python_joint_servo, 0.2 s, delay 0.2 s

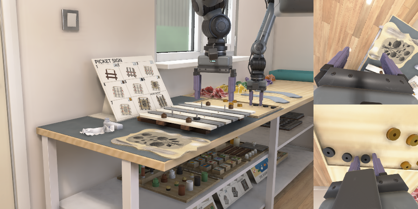R joints 56 92 -129 107 -18 -15 13, 122 -520 18, 0 0 -100, 99 -16 0, 40. L joints 93 68 -125 135 -65 -21 51, 278 305 182, 0 0 -100, 98 -18 0, 94. Torso joints 594. Base. Camera 195 1369 354, 24 -95 -19, -97 -24 0
right.servo_j([0.969, 1.601, -2.244, 1.867, -0.307, -0.269, 0.227])
right.gripper.move(0.040)
left.servo_j([1.628, 1.187, -2.181, 2.348, -1.139, -0.362, 0.897])
left.gripper.move(0.094)
torso.move(0.594)
base.move(0.000, 0.000, 0.000)

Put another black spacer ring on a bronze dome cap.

right.gripper.move(0.015)
